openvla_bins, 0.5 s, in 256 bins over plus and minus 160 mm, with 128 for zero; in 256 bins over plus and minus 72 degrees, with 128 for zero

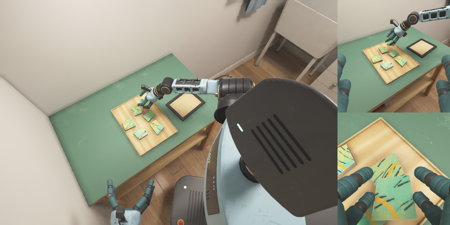R -151 -69 1132, -66 31 69, 11 -87 49, 49, tips 19 -33 131, 19 33 131, -19 33 132, -19 -33 131. L -122 240 623, 0 -65 76, 100 0 0, 112, tips 19 66 131, 19 -66 131, -19 -66 131, -19 66 131. Base. Camera 1047, -1 -50 -87

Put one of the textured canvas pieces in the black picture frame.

197 121 133 128 111 99 112 128 128 128 128 128 128 128 127 127 128 128 128 128 128 128 128 128 128 255 128 128 128 128 128 128 128 128 128 128 128 128 128 128 128
